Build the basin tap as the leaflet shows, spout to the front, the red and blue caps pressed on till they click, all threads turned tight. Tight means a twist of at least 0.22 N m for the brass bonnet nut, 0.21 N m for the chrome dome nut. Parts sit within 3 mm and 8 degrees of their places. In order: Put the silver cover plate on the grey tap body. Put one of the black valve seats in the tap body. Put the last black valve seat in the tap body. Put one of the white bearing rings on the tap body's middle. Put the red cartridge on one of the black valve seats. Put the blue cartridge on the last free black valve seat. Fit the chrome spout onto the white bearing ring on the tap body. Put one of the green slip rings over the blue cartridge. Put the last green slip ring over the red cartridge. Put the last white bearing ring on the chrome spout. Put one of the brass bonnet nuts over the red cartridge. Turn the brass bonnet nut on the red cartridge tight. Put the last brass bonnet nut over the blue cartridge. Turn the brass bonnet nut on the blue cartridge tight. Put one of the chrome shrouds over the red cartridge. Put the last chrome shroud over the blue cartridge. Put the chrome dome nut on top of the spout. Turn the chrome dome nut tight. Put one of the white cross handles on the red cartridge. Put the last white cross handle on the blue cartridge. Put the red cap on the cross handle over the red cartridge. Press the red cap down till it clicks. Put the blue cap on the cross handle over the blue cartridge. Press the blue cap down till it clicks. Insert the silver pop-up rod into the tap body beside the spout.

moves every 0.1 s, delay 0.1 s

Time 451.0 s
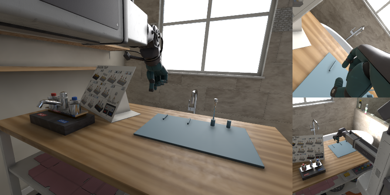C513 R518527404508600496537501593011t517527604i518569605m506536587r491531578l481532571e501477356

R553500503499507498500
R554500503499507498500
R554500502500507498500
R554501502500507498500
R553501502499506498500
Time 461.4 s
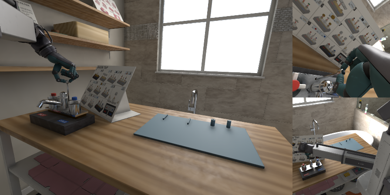C513 R412523416507598484582503557000t518535604i519560604m507532573r492529566l483531558e397473382

hold
R502501500500500499500
R503504499
R502504500
R502503500
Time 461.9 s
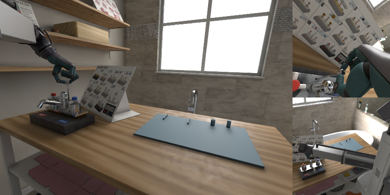C513 R412524416508598484582503558000t518535604i519560604m507532573r492529566l483531558e397474381

R501503500
R501502500
R501501501
hold
R502500500
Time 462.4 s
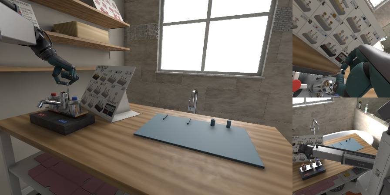C513 R412525416508598484582503557000t518535604i519560604m507532573r492529566l483531558e397475382

hold
hold
R501501500
R501502500
R501503501
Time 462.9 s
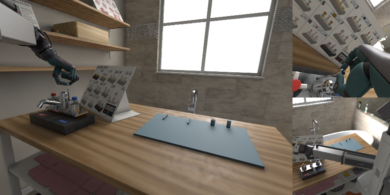C513 R412526416508598484582503557000t518535604i519560604m507532573r492529566l483531558e397475381

R502503501
R502502500
R501502500
hold
hold
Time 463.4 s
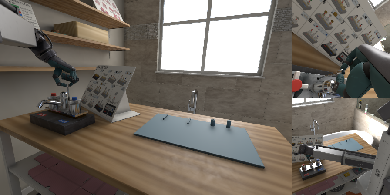C513 R412527416508598484582503557000t518535604i519560604m507532573r492529566l483531558e397477381

R502500500
hold
hold
R501501500
R500503500
R500504500
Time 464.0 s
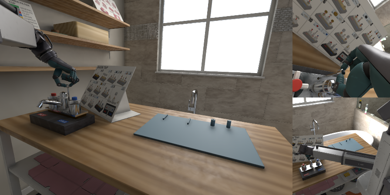C513 R412528416508598484582503557000t518535604i519560604m507532573r492529566l483531558e397478381

R500504500
R501504500
R501503501
hold
Rt500503498i500497499
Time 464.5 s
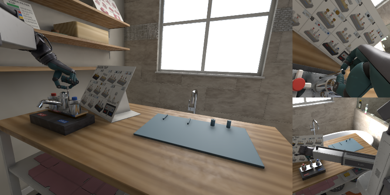C513 R412530416508598484582502557000t518535604i519560604m507532573r492529566l483531558e397479381

Rt500501500i500499500r500500499
Rt500499500i500501500r500500501l500500501
Rr499500500l499500500
Rt500499500i500501500r500500499l501500500
Rt500498500i500501500r500500499l501500500
Rt500496500i500503500
Rt500493501i499506501m500501504r500500503l500500503
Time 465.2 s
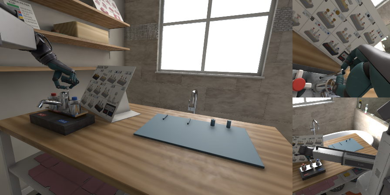C513 R412530416508598484582503557000t518532604i519563604m507532573r492529566l483531558e397479381

Rt500495500m500502509r500502505l500500506
Rm500503509r500501506l500501505
R502499500t500500499m499503508r499502505l500501507
R502496500m499502505l500501504
R502493500501500500500r500501503
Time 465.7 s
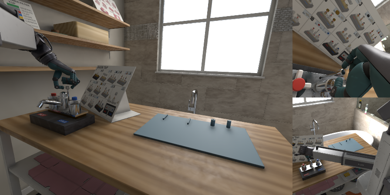C513 R412530416508598484582503557010t518527604i518568605m506535584r491531574l482532566e397479381

R503488497504500502500m500501502r500500502l500501502
R505484495508500505500l500501502
R507482493510500506500r500500502
R506483493510500506500m500500501l500500502
R504489496506500504500
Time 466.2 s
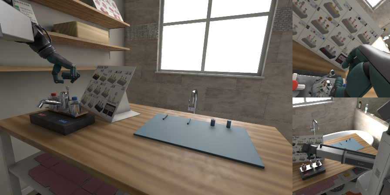C513 R413521414501600498582500558010t518527604i518568605m506536586r491531578l482533569e402472372

R502497499502500502500l500500502
hold
hold
R499484486t500498500i500502500
R496470471t499495501i499505500
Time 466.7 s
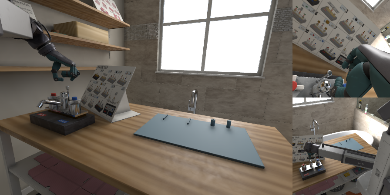C513 R413518411499600500582501558011t518527604i518568605m506536587r491532578l482532570e403469368

R494472462t499493502i499508500
R494481463t498491503i498510501
R497491477t499493502
R500497493
hold
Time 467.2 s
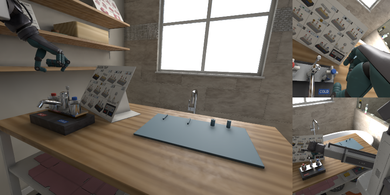C513 R410509397499600500582500558027t516516607i516580606m506536587r491532578l482532570e401462355

hold
R503505508
R504510517
R504511521
R504510520
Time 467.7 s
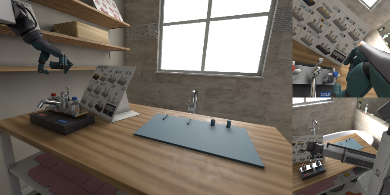C513 R411513403499600500582501558028t516516607i516580606m506536587r491532578l482532570e401465361

R505511519
R505511520
R504511520
R504510518
R503506511
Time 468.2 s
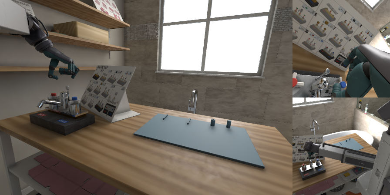C513 R413519413499600500582501558028t516516607i516580606m506536587r491532578l482532570e402470371

hold
hold
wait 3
R501499501
hold
hold
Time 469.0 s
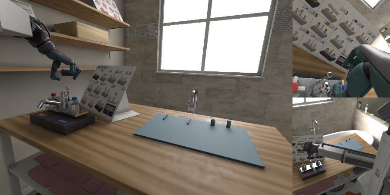C513 R413519415499600500582501558028t516516607i516580606m506536587r491532578l482532570e402470372

hold
Rt500499501i500501502m500500501
Rt500495506i501507508m499506511
Rt502488511i503515512m498521527
Rt501481512i504519509m499550533
Rt498481508i507515504m501558522
Rt500488504
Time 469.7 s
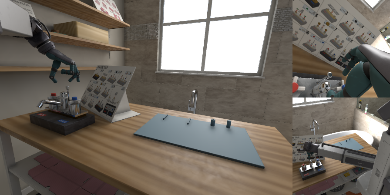C513 R413519415499600500582501558071t517499620i519599619m504571620r491532578l482532570e402470372

Rt501494501m502523500
Rt500497500
Rt498499500m500504500
Rt498504500i500497501m500494500
Rt499508500i500494502m500490500
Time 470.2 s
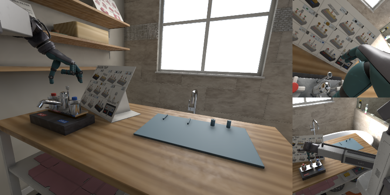C513 R413519415499600500582501558093t516491622i524603619m506603623r491532578l482532570e402470372

Rt499511500i500492503m500488500
Rt500511500i500492502m500489500
Rt500511500i500491502m500489500
Rt500511500i500491501m500489500
Rt500509500i500490501m500489500
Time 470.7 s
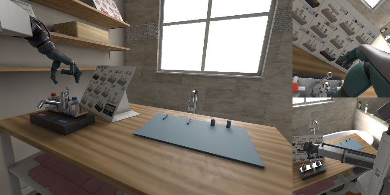C513 R413519415499600500582501558064t515508622i524589623m506585623r491532578l482532570e402470372

Rt500507500i500490500m500495500
Rt500505500i500490500m500495500
Rt500505500i500496500m500496500
Rt500505500i500496500
Rt500499500m500498500r500500499l501500500
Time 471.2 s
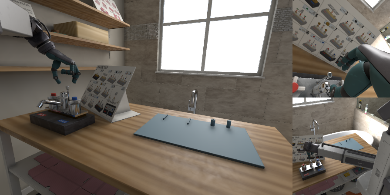C513 R413519415499600500582501558045t515517622i524578623m506576623r491532578l482532570e402470372

Rt500503499i500495500m500496499r500499496l501499497
Rt500498500i500499500m500500499r500500499l500500501
Rt500502500m500501500
Rr500500501
R503501504
R506503511
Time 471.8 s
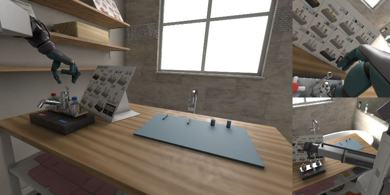C513 R413519415499600500582501558041t515519622i524575623m506575623r491531578l481532570e402470372

R508504515
R508504515
R506505511
R503505505
R501504501
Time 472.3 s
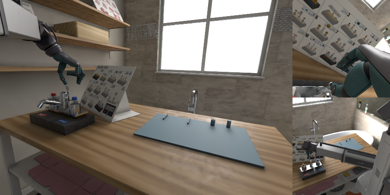C513 R416522421499600500582501558040t515520622i524575623m506575623r491531578l481532571e404472378

R501504500
R500504500
R498502498
R496501497
R495501497
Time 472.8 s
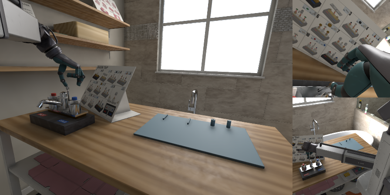C513 R415523421499600500582501558040t515520622i524575623m506575623r491531578l481532571e403473377

R497501497
hold
R503500501t499499500
R505500502
R506500502
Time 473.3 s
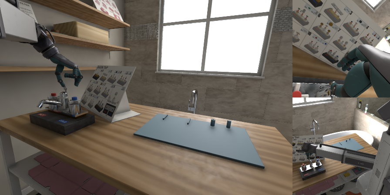C513 R413523420499600500582501558040t515520622i524575623m506575623r491531578l481532571e402474377

R507500502
R507501503
R507501503
R506500502
R506501502t501500501
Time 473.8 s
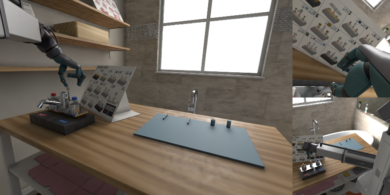C513 R416523421499600500582501558040t514520622i524575623m506575623r491531578l481532571e405473378

R506501502
hold
R502501501
hold
R502500500
hold
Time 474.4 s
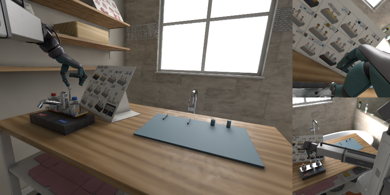C513 R418523421499600500582501558040t515520622i524575623m506575623r491531578l481532571e406473378

hold
R501499501t500500499
hold
R501499500
R502497500
R502495500
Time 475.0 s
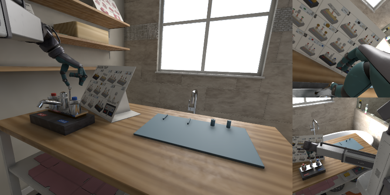C513 R418522421499600500582501558040t515520622i524575623m506575623r491531578l481532571e406473378

R499494497
R494495490
R491495485
R490495484
R492497488
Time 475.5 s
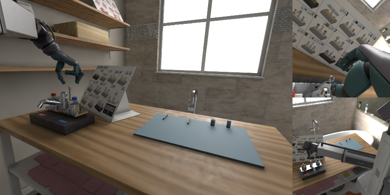C513 R414519416499600500582501558040t515520622i524575623m506575623r491531578l481532571e403470373

hold
hold
hold
R507501507
R512502514
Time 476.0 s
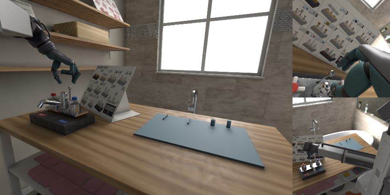C513 R414519416499600500582501558040t515520622i524575623m506575623r491531578l481532571e403470373

R514504517
R513504516
R509504510
R505505504
R502506501
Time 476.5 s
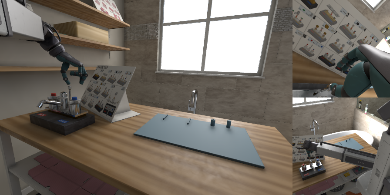C513 R418521422499600500582501558040t515520622i524575623m506575623r491531578l481532571e407472378

R501505500
R502502499
R503502499t500500501
R503502500
Rt499499501
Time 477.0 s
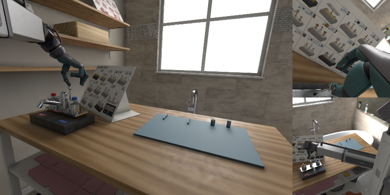C513 R419522422499600500582501558039t516521622i524575623m506575623r491531578l481532571e407473378

R499503500
R496503499
R494502498
R495502499t500498501
R498502500
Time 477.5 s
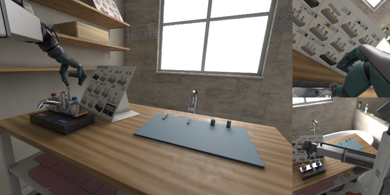C513 R416522421499600500582501558040t515520622i524575623m506575623r491531578l481532571e405473378

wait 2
R501502500
R501501500
hold
R501500500
Rt500501500
R501499500
hold
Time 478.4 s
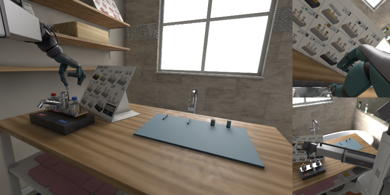C513 R416522421499600500582501558041t515519622i524575623m506575623r491531578l481532571e405473378

R502497500
R501494499
R498494494
R495496488
R494496485
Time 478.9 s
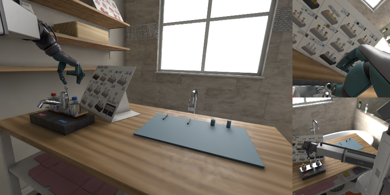C513 R415520418499600500582501558041t515520622i524575623m506575623r491531578l481532571e404471375

R495496486
R498497492
hold
hold
R501500501
R501500502
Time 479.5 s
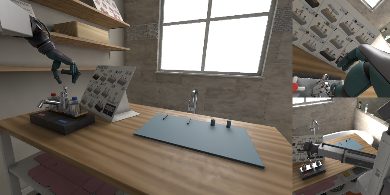C513 R413519415499600500582501558041t515520622i524575623m506575623r491531578l481532571e402470372

R502502507
R502504513
R502505515
R503505513
R502505508
